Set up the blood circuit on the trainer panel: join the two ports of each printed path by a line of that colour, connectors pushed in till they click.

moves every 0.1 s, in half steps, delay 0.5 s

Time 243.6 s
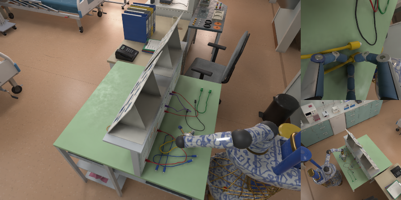C549 R571798418541574553591467476018t500484633i515509633m485509632e609705364

Ri500499500m505497500
Rt500501499i498498499m502499498
R502504501t500504498i495497497m504498496
R502498501t500505498m505498496
R502492501
R501486503
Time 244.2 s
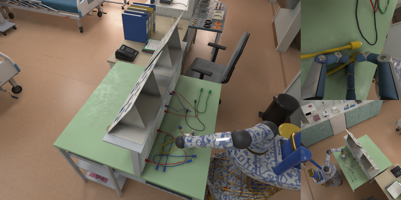C549 R571798418541574553591467476014t500486633i517510633m490505633e609705364

R500480500t500502499i498499499m504497497
R500476500i500500501m503498498
R500474500i500500501
R500484500
Rm503497498
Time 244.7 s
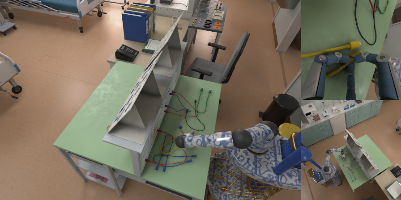C549 R572797418541574553591467476010t500488632i514508631m491506633e609705364

hold
Rt500502499
R502496501500502500500t500503499i499499500m505497497
R501478503500508500500t500505497i496498498m507495495e498490515
R502456504500514500500i496497497m508495494
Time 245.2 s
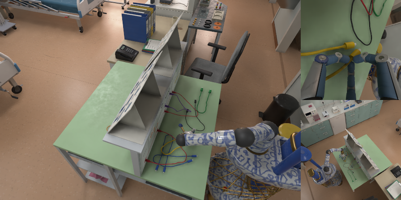C549 R572792418541574553591467476008t500488632i512507631m491506633e611702364

R504442505496522502500t500503498i498499499m505496496
R504436505491528507500t500504498m506496496
R507442509486530515500t500503499m505496497
R507450509482532522500
R508460507480532525500
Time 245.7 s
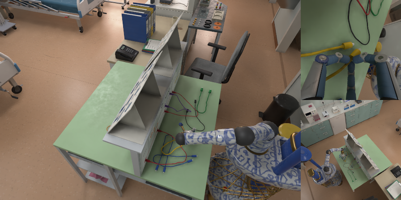C549 R572788418544574551590467471005t500489632i510506629m492506633e611699367

R507468509482532526500t500504497i499500500m506495495
R508468510487534525500t500505497i499499500m507494495
R509464508490538520500i498499500m508494494
R508462507495542513500t500504498i501500501m506495496
R507460509498544503500
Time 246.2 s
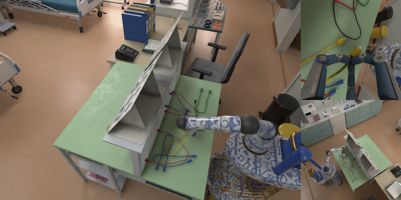C549 R573774419543585530584474452005t500489633i509505629m492506633e615690374

R508460507498546499500i501501501
R508460507500546500500e503492518
R509460508500546500500
R508460510498546499500
R509460508498546499500
